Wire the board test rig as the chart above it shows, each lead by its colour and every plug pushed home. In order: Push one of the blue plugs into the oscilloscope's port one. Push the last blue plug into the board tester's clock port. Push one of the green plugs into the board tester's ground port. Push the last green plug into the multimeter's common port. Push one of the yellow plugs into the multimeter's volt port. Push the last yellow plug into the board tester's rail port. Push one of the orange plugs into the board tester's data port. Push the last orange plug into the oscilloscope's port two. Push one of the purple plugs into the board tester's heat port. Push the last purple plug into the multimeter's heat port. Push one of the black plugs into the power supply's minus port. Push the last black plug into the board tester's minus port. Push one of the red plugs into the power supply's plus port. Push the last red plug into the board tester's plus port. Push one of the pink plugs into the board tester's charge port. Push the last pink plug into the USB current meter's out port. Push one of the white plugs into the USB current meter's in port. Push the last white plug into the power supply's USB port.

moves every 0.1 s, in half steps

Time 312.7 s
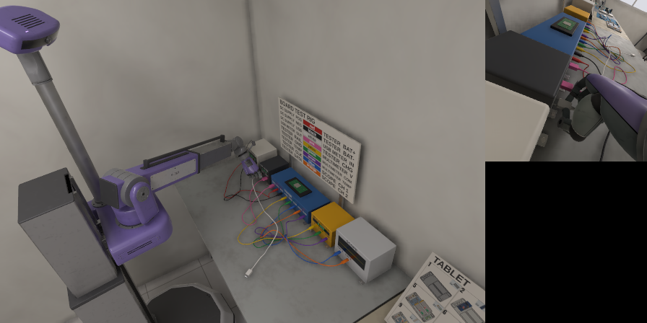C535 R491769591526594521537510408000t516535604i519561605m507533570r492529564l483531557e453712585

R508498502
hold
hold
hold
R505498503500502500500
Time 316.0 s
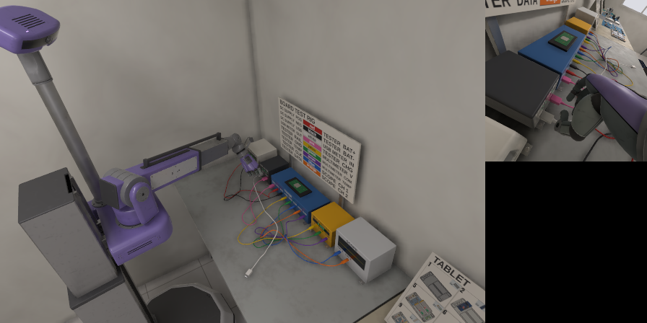C535 R491758582522595524550510414007t517530604i518567605m507536586r492532577l482533568e450702575

R492496396498428499500
R493498395498426499500l500500501
R491498394499424497500l501500501
R494498397499426497500l501500500
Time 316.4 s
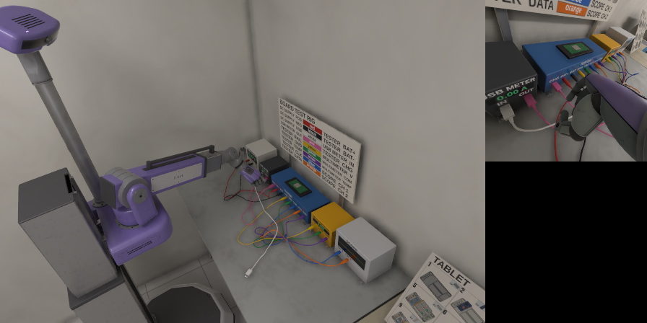C535 R489758563509595531585509449007t517530604i518567605m507536586r492531578l482532570e444701544

R500498402499426497500
R512498410500426500500
R527500420501426498500
R540498426501428498500
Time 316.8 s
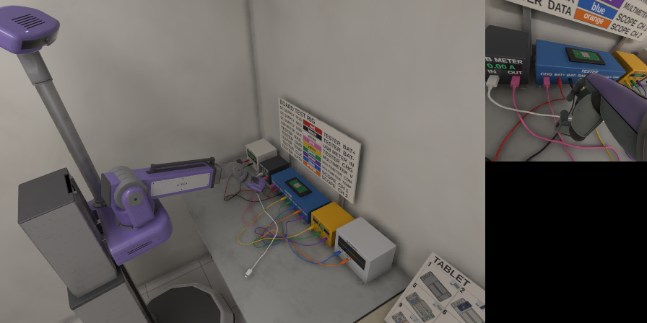C535 R491758546494595531600508496007t517530604i518567605m507536586r492531578l482532570e446700517

R540498421499432497500
R532498414499432497500
R518500402500430496500
R503498393502426496500
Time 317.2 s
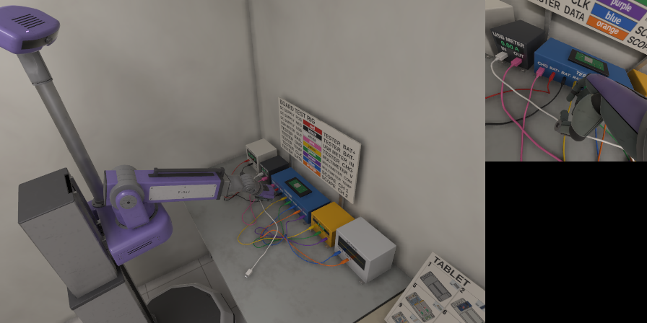C535 R496758529482595525591506540007t517530604i518567605m507536586r492531578l482532570e458700496

R482498385502424496500
R465498383501424498500
R451498384501422498500
R443498386500422500500
